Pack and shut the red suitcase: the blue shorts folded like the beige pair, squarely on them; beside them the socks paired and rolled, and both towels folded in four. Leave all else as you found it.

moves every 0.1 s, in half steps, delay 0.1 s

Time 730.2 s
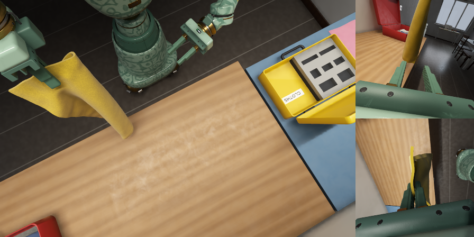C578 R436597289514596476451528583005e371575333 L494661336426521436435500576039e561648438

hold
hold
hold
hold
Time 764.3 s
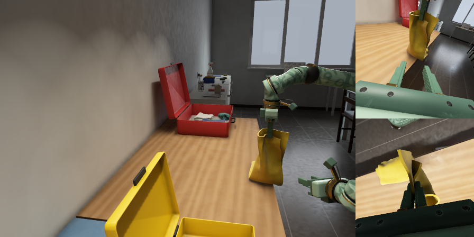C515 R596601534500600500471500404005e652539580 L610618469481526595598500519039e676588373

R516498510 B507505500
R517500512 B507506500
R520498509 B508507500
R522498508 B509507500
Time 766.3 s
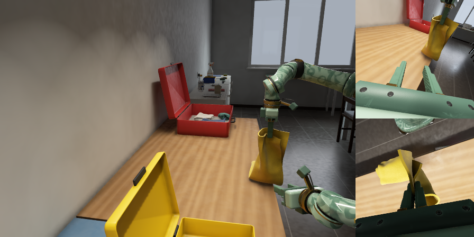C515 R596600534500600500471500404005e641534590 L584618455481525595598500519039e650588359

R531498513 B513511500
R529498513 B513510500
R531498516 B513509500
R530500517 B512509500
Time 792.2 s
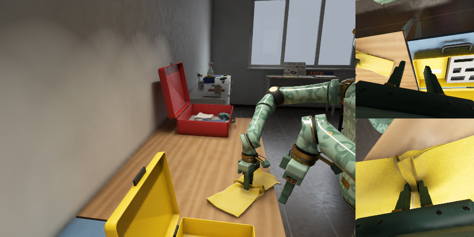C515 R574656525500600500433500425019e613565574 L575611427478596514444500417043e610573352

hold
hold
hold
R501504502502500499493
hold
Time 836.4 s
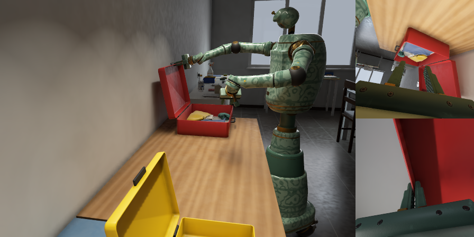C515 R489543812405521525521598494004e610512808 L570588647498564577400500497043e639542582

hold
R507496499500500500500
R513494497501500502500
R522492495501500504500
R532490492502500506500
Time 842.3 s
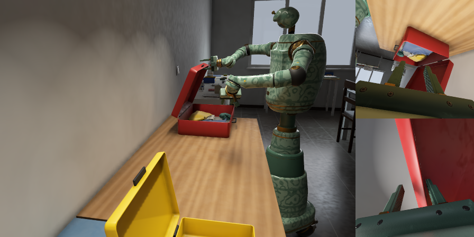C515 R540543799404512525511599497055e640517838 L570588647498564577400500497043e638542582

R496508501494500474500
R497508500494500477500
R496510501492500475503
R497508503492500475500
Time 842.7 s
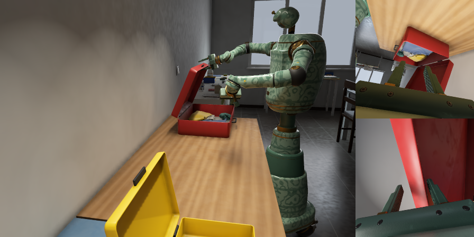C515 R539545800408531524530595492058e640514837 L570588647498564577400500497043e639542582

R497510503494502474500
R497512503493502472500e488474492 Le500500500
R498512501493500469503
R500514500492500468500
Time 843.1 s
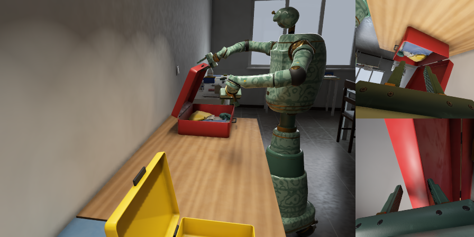C515 R538548800416550522548587487061e638509836 L570588647498564577400500497043e639542582

R504514499492500471500
R517514496496500485500
R531514493500500500500
R539516491502500506500
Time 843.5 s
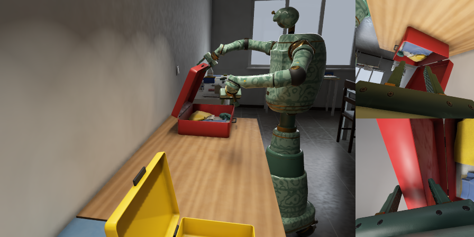C515 R540551799425563519561578484061e636506835 L570588647498564577400500497043e639542582

R538516490501500507500
R536516491502500509500
R536518491504500507500
R534516491502500509500
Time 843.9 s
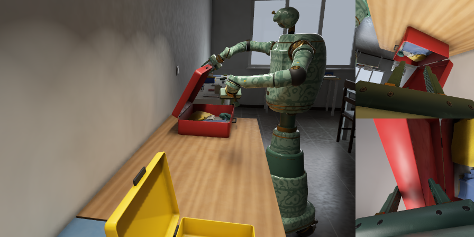C515 R548554797421558520556582486061e640509838 L570588647498564577400500497043e639542583

R531516490502500512500
R529516492503500513500
R531516493504500515503
R531514493504500515500
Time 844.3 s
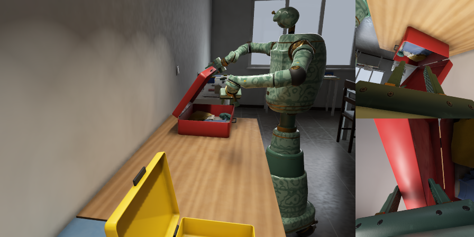C515 R555558796416550522549586487063e644513839 L570588647498564577400500497043e639542582

R531514490503500513496e504510502
R529516492503500513500e505510503
R526516491504500515500
R528518493504500515500
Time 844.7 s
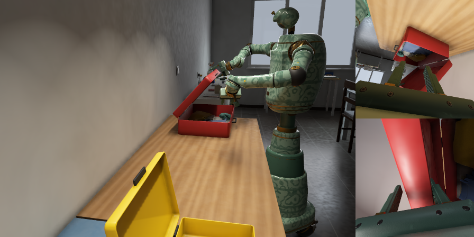C515 R561562794412541523540591490060e645516840 L570588647498564577400500497043e639542582

R529518492504500515500 L501500502500502500500
R528518493504500515500
R526518494504500515503 L500500500
R517510496
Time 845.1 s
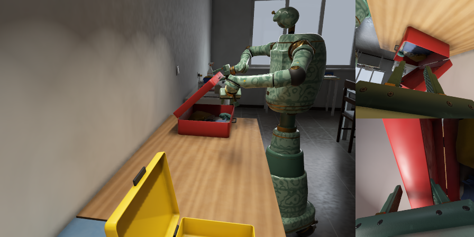C515 R567566792408530524529595492060e646521840 L570588648499564577400500498043e638542583

hold
R502498499
R502498499500500500503
R502498499500500500503
R502498499500500500496
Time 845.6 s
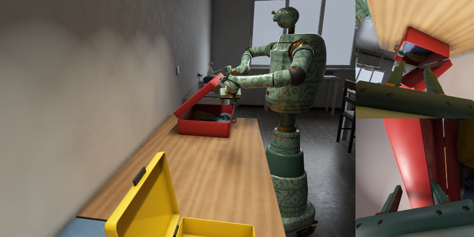C515 R569567792407528524527596493063e646523840 L570588648499564577400500498043e638542583

hold
hold
hold
R510506497501500504500
R521516493502500509500
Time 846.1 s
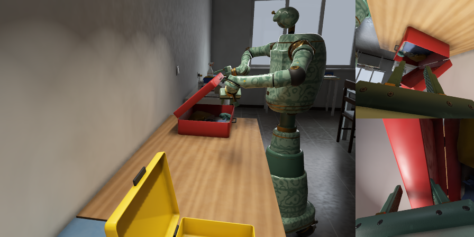C515 R569567792407527524526596493060e646524840 L570588648499564577400500498043e638542583

R525520492503500510500
R523520494503500510500
R523520494503500510500
R525520495503500510500
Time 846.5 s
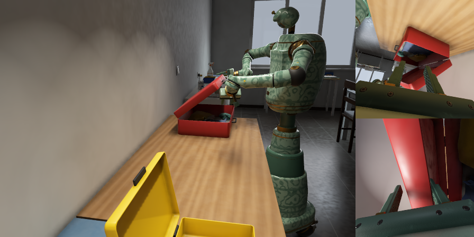C515 R573571791405520525520598495060e645528839 L570588647499564577400500498043e638542583

R526524494502500509500
R525526492501500507500
R523528494501500507500
R523528494502500509500e494526489
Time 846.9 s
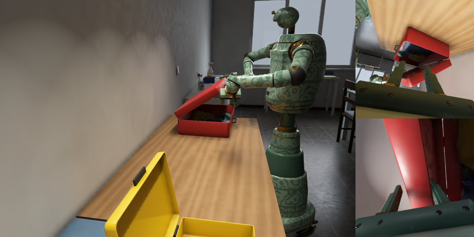C515 R578576790404513525513599496060e645534838 L570588647499564577400500498043e638542583

R525528492504500507500e493526488
R523526494502500506500
R523528494501500504500
R522526495501500504500
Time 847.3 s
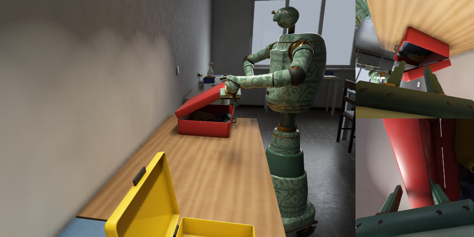C515 R583583788403507525507600498060e644540835 L569588647499564577400500498043e638542583

R521528493501500504500
R521528493501500504504
R519526495501500504500
R519526495501500504500
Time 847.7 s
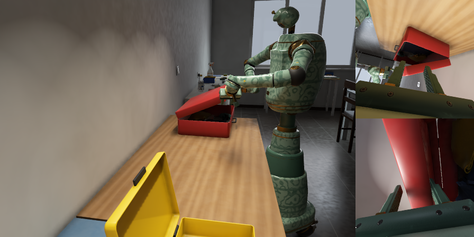C515 R587589787403503525503600499063e645547833 L570588647499564577400500498043e638542583

R519530495500500503497
R519534495
R519534495500500500500e500522487
R519534495e499522486
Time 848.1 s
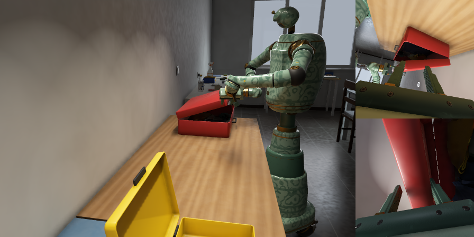C515 R590596786403501525501600499062e646553831 L570588647499564577400500498043e638542583

R519534495501500502500
R519534495
R516532494
R513528497
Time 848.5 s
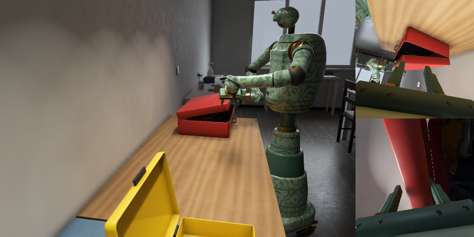C515 R594604785403499526499600500062e647558827 L570588647499564577400500498043e638542583

R512526498
R512528498499500498504
R513528497
R512524495500498500496
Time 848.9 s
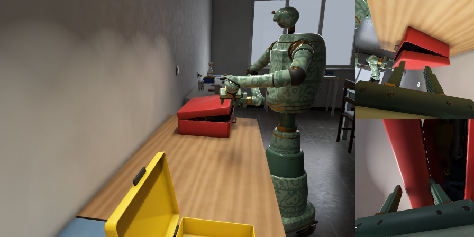C515 R596610785403500526500600500067e648562825 L570588647499564577400500498043e638542583

R509514498
hold
hold
hold
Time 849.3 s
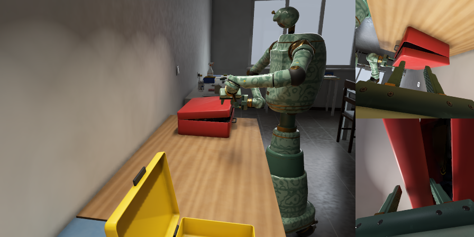C515 R597614785403500525499600500063e649564824 L570588647499564577400500498043e638542583

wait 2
R506502498
R510506497
R513508497
R513506497
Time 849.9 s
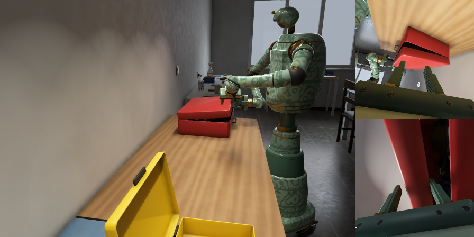C515 R598615784403500525500600500063e650565823 L569588647499564577400500498043e638542583

R512506495
R512506495
R512506495e499506496
R509506498e496504495
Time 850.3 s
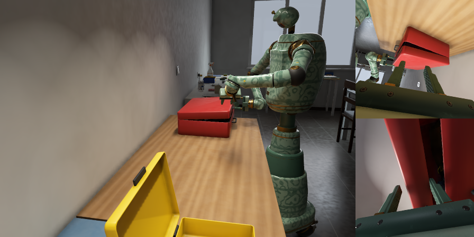C515 R600616784403500525500600500063e651567822 L570588648499564577400500498043e638542583

R507506499
R509504498
R509504498
R507504496
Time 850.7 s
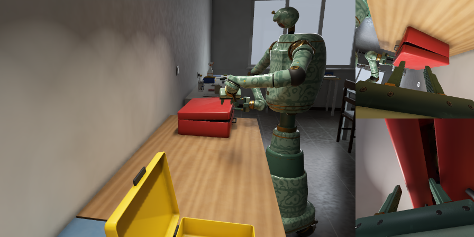C515 R601618784403500525500600500063e651568822 L570588647499564577400500498043e638542583

R509502498
R510498497
R515498496499500498500
R516498494
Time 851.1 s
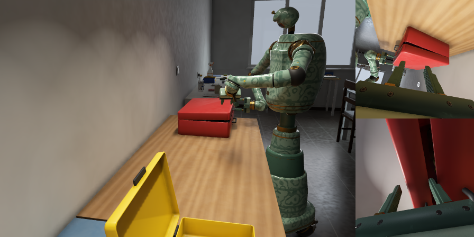C515 R603619783403500525500600500063e652568821 L569588647499564577400500498043e638542583

R515498496
R515498496500500500500
R513500497500500497500
R512500498
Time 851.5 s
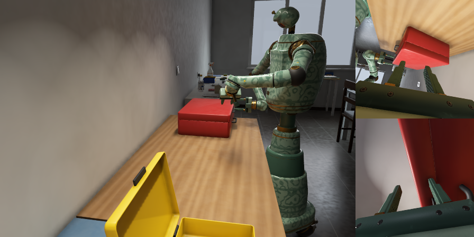C515 R606619782403501525501600500063e653569821 L570588647499564577400500498043e638542583

hold
hold
hold
B496500500
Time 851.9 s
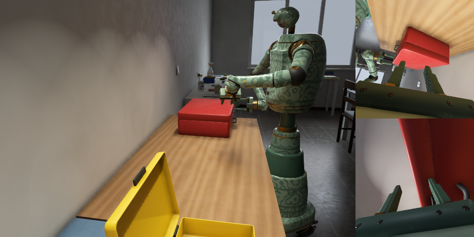C515 R607619782403502525502600500063e654569822 L570588647499564577400500498043e638542583

B485500500
B471500500
B458500500
B448500501
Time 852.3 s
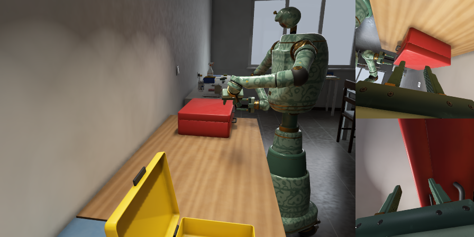C515 R613619782403502525502600500063e661569821 L575589647499564577400500498043e644542582

B444500501
B445500500
B451500500
B462500501
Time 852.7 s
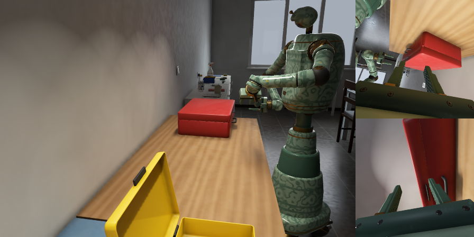C515 R637619781403502525502600500063e683569820 L599588646498564577400500498043e668542581

B476500501
hold
hold
hold
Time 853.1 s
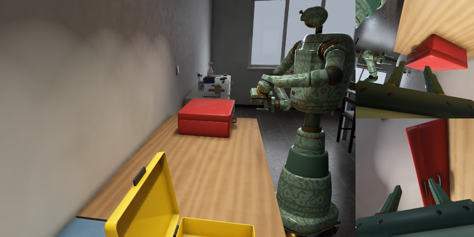C515 R648619780403501525501600500063e694569819 L611588645498564577400500498043e679542581

hold
hold
hold
hold
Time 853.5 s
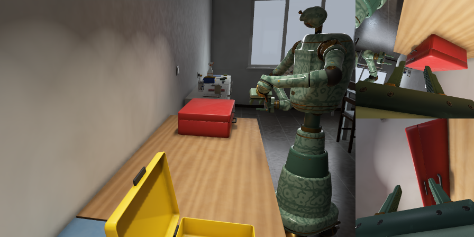C515 R647619780403502525502600500063e694569819 L610588645498564577400500498043e679542581

hold
hold
hold
hold
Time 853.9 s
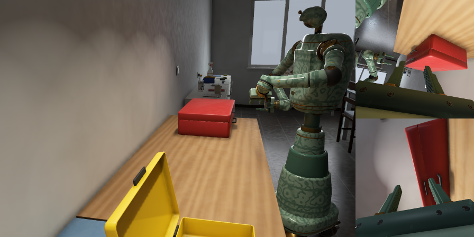C515 R647619780403502525502600500063e694569819 L610588645498564577400500498043e679542581

hold
hold
hold
hold
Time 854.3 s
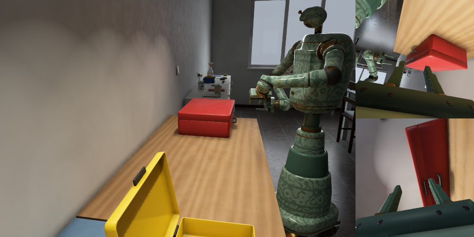C515 R647619780403502525502600500063e694569819 L610588645498564577400500498043e679542581

hold
hold
hold
hold
